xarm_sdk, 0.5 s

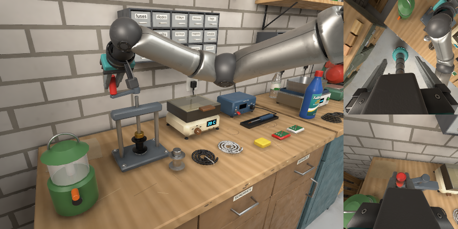R 599 -294 308, 55 -53 -65, -69 -72 0, 21. L 394 -44 526, 0 0 -100, 0 -100 0, 80. Camera 265 253 461, 23 -89 -39, -97 -24 0
right.set_servo_cartesian([599.3, -294.2, 307.8, 179.8, -49.6, -43.8])
right.set_gripper_position(225)
left.set_servo_cartesian([393.9, -44.3, 525.8, 180.0, -0.1, 0.1])
left.set_gripper_position(850)

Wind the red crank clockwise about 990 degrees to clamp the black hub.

right.set_servo_cartesian([611.2, -296.0, 306.9, 179.2, -49.5, -20.2])
right.set_gripper_position(104)
left.set_servo_cartesian([398.3, -43.5, 524.5, 180.0, 0.1, 0.1])
